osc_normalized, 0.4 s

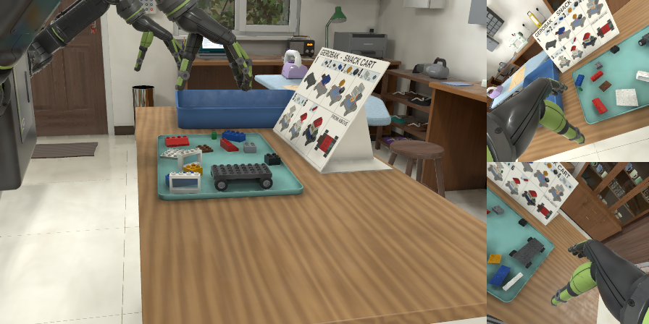R 425 -29 1044, 0 0 -100, 100 0 0, 96, tips 15 -12 123, 21 106 124, 4 106 125, -13 107 122, -28 104 102. L 392 441 1019, 0 0 -100, -100 0 0, 96, tips 15 12 123, 21 -106 124, 4 -106 125, -13 -107 122, -28 -104 102. Base. Camera 215 -890 1180, 29 91 -31, 95 -30 2

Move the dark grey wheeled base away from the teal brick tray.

[-0.002, -0.001, 0.001, 0.000, 0.000, 0.000, -1.00, 0.000, 0.000, 0.000, 0.000, 0.000, 0.000, 0.000, 0.000, 0.000, 0.000, 0.000, 0.000, 0.000, 0.000, 0.000, -0.002, -0.001, 0.001, 0.000, 0.000, 0.000, -1.00, 0.000, 0.000, 0.000, 0.000, 0.000, 0.000, 0.000, 0.000, 0.000, 0.000, 0.000, 0.000, 0.000, 0.000, 0.000, -0.074, 0.097, -0.344]
